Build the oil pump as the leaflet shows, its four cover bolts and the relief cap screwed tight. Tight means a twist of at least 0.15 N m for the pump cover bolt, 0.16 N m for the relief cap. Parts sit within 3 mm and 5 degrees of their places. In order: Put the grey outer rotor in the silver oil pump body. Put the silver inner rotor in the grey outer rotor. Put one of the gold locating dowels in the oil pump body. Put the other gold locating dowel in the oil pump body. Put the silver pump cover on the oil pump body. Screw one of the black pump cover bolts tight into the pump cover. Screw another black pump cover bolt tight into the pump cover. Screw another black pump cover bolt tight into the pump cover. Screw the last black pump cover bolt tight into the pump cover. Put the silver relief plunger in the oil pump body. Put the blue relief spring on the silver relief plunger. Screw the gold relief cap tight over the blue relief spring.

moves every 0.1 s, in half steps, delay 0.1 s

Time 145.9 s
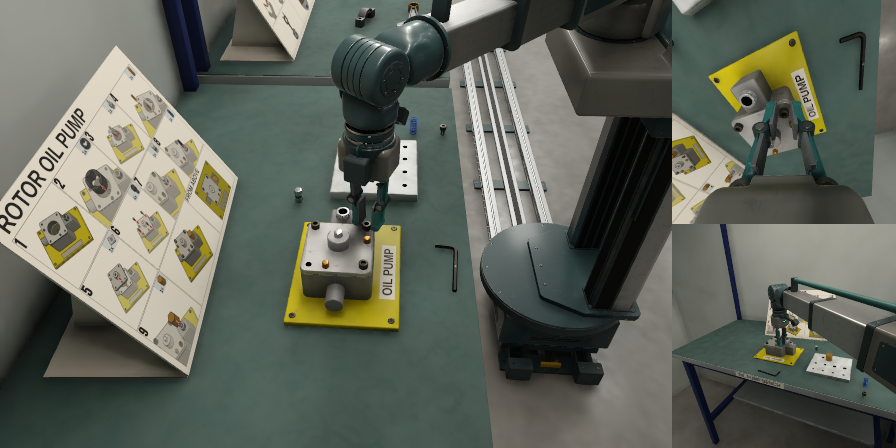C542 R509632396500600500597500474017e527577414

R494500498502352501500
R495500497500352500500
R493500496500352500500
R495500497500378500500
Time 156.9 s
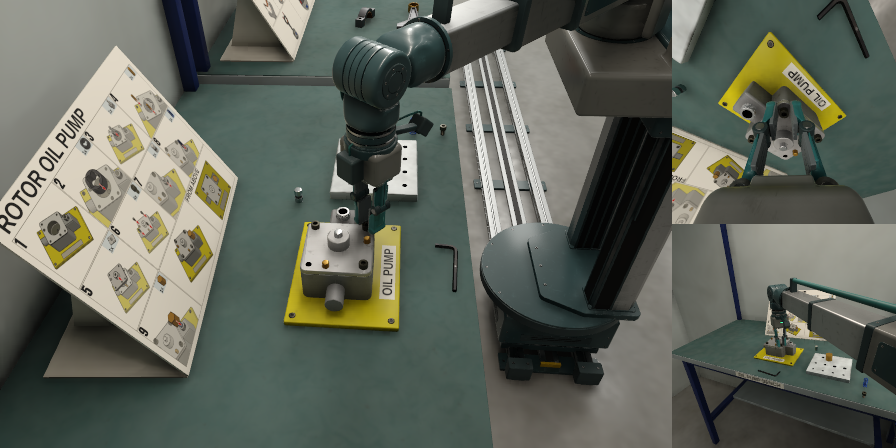C542 R509632396500600500578500438017e527577413

R493500503500354500500
R493500503500354500500
R493500500500352500500
R492500497500352500500
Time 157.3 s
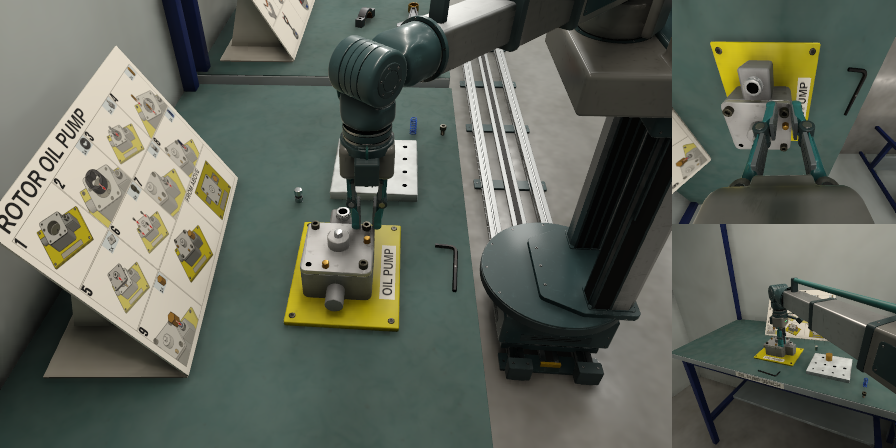C542 R508632396500600500599500516017e526577414

R493500496502352501500
R495500497502362501500
R498500496500400500500
R498500499500444500483
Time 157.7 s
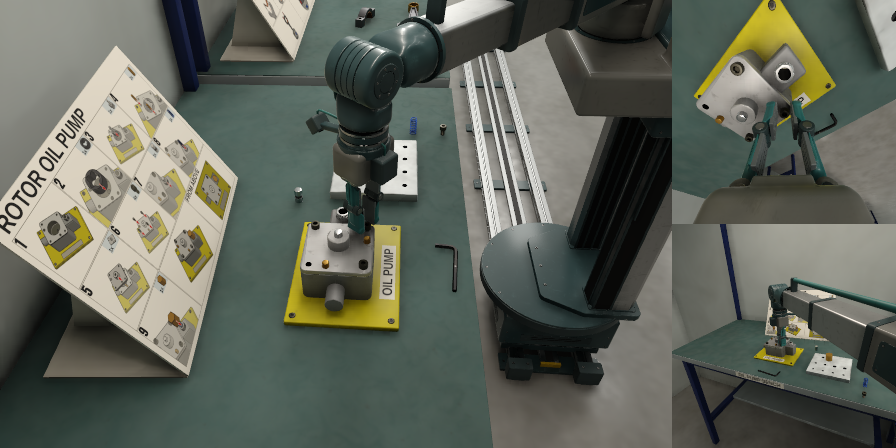C542 R507632396500600500559500580017e525577413

hold
R500500500
hold
hold
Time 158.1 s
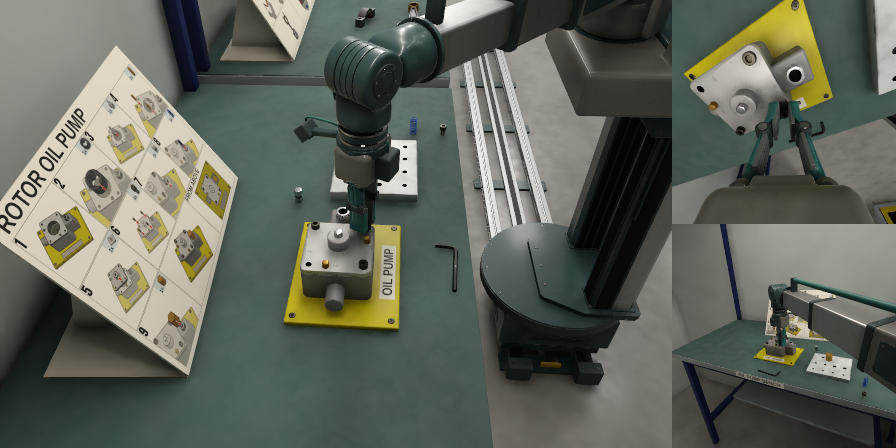C542 R507632396500600500552500586011e525577413

hold
R500500500500508500500
R502500501500548500500
R503500502500592500500
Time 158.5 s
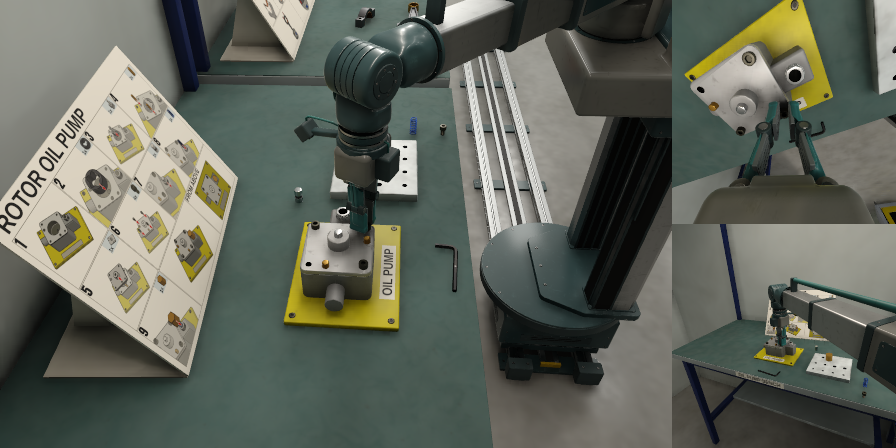C542 R507632396500600500557500582011e525577413

R505500503500628500500
R508500503498642499500
R506500502498646499500
R507500500498646499500
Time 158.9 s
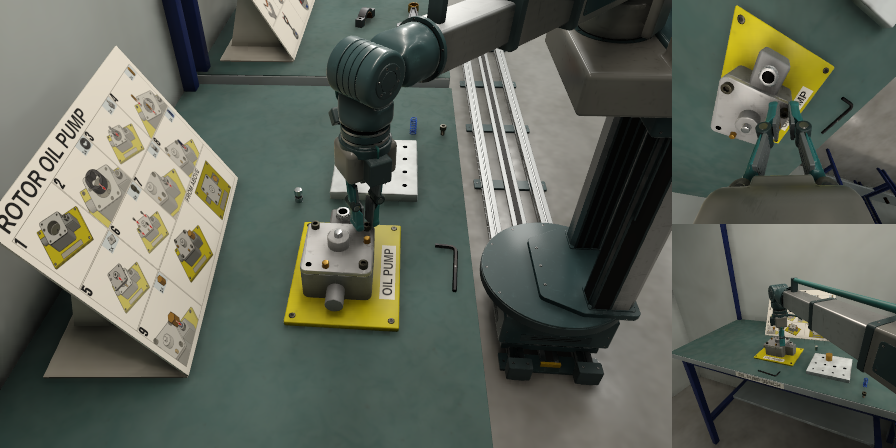C542 R508632396500600500598500521011e526577414

R508500498500646500500
R507500497500646500500
R506500494500648500500
R506500494498640499500
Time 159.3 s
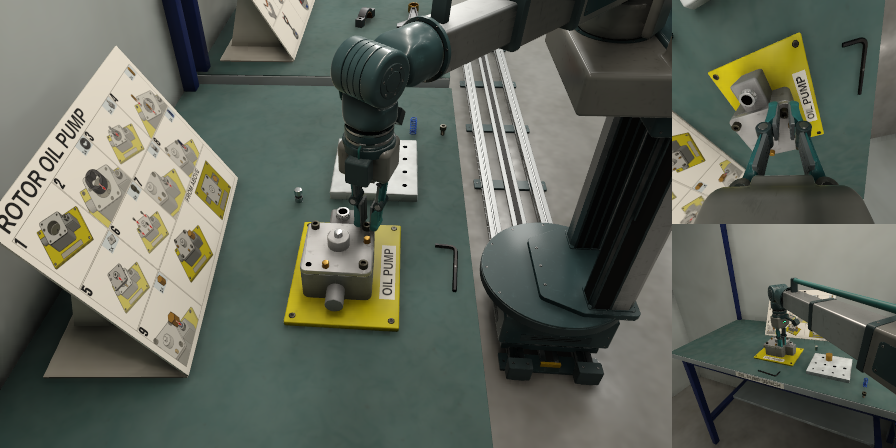C542 R509632396500600500581501442011e527577413

R503500495497602501500
R501500498499556502510
R501500498500520500506
R498500499
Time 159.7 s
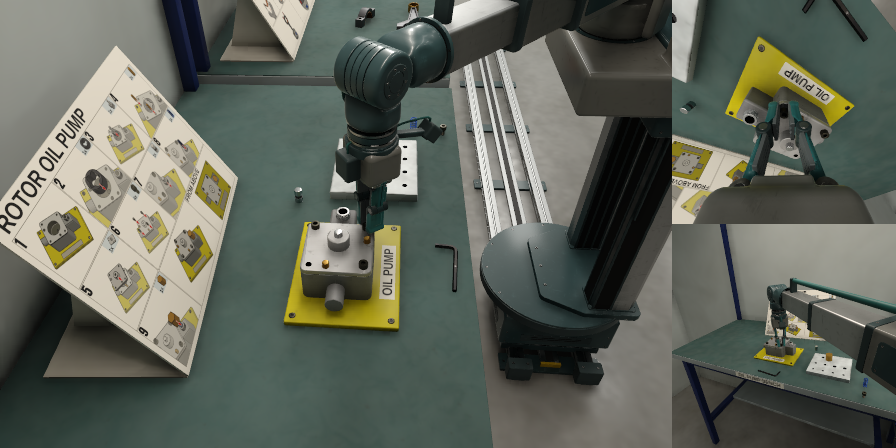C542 R510632396499600500548501412011e528577413

hold
hold
hold
hold
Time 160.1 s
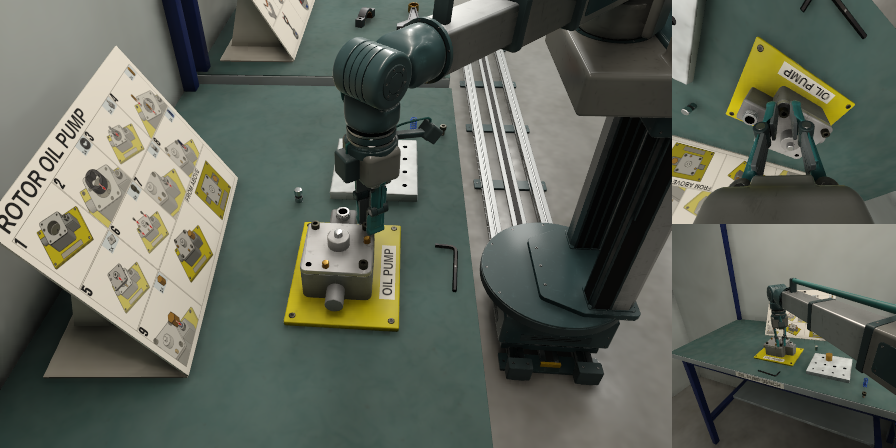C542 R510632395500600500548500412017e527577413

hold
R502500501500492500500
R499500502500454500500
R498500503500408500500
R495500504500372500500
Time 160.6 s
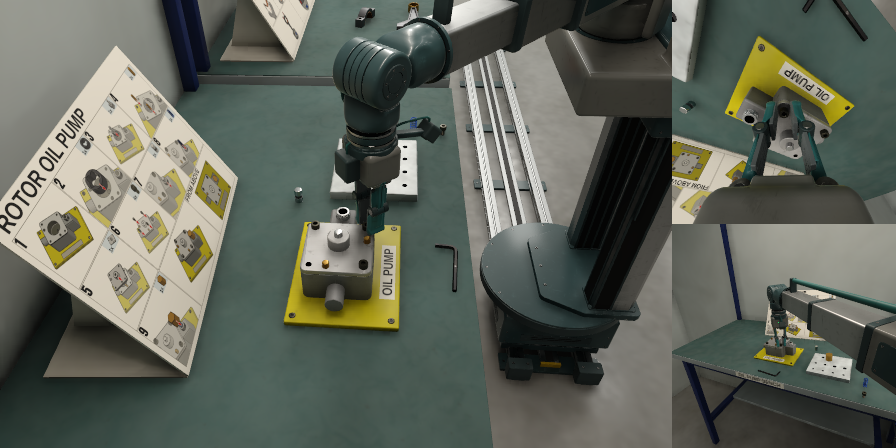C542 R510632396500600500558500419017e527577413

R494500506500358500500
R493500503500354500500
R492500502500354500500
R493500500500352500500
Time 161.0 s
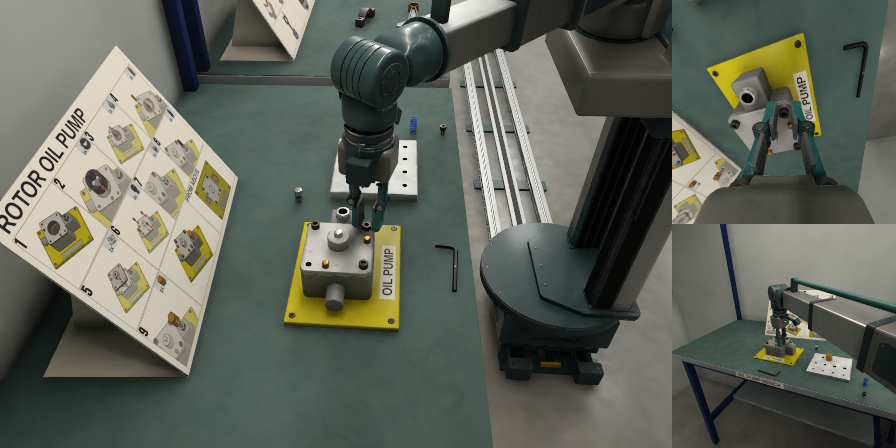C542 R509632396500600500599500484017e526577414

R492500497502352501500
R493500496502352501500
R494500494502362501500
R498500496500400500500
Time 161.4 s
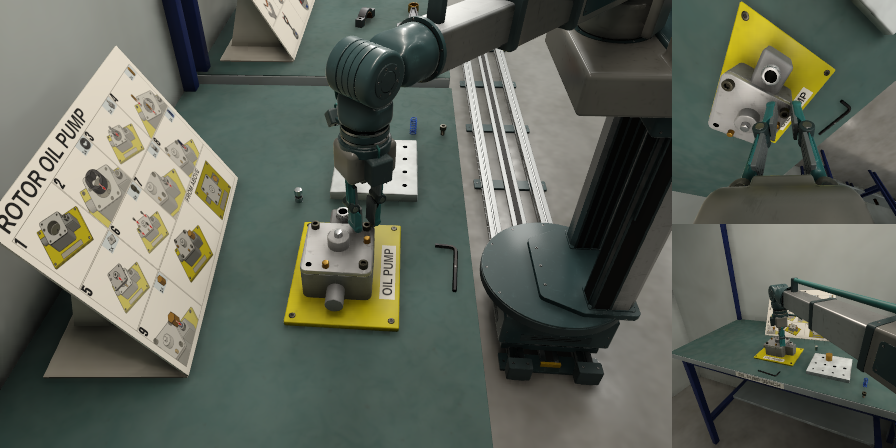C542 R508632396500600500577500563017e525577413

R498500499500444500500
hold
hold
hold
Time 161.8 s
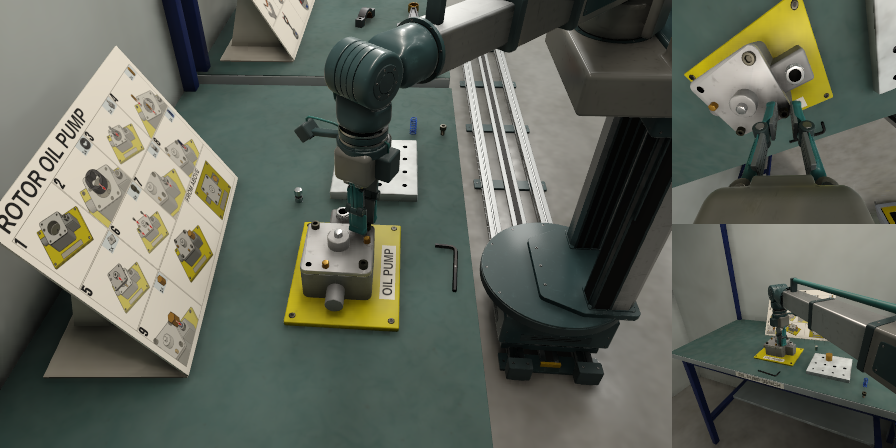C542 R507632396500600500552500586017e525577413

hold
R500500500500502500483
hold
hold
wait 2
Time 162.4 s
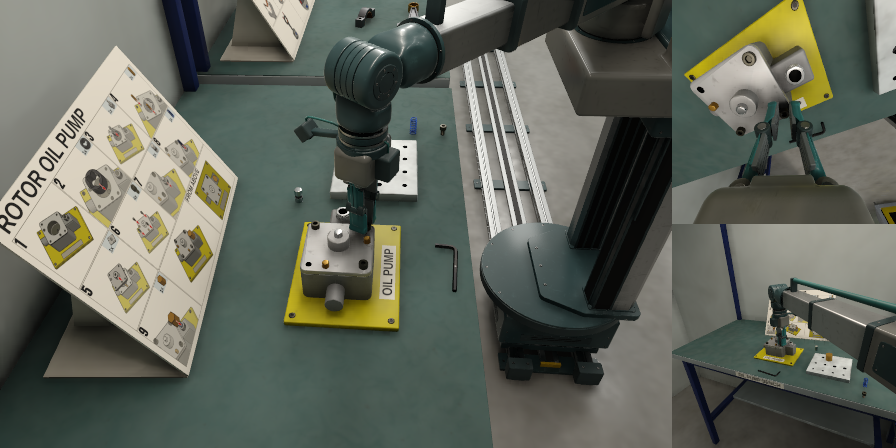C542 R507632396500600500552500585011e525577413

hold
R502500501500524500500
R503500502500568500500
R505500503500612500500
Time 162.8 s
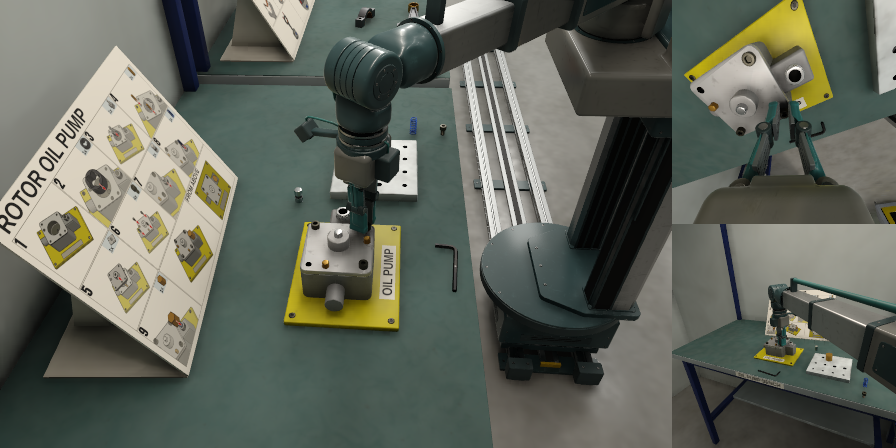C542 R507632396500600500557500582011e525577413

R505500503498636499500
R508500503498644499500
R507500500497646501500
R508500498500648500500
